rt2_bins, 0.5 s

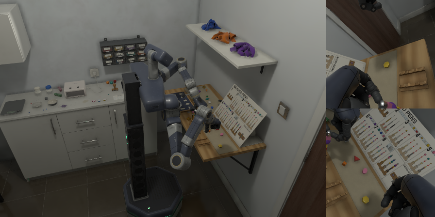R 320 -291 1066, 0 0 -100, 87 49 0, 13, tips 17 27 106, 18 66 108, 6 43 74, -10 40 66, -21 39 59. L 348 -65 1015, 0 0 -100, -45 89 0, 0, tips 19 -36 106, 18 -57 108, 7 -45 63, -10 -43 56, -22 -42 51. Base. Camera -297 -1358 2062, 23 79 -57, 96 -28 0

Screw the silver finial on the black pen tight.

0 128 128 128 128 128 128 220 128 128 128 128 128 128 128 128 128 128 128 128 128 128 128 128 127 128 128 128 128 240 128 144 137 125 111 136 128 128 128 128 128 128 128 128 128 128 128 128
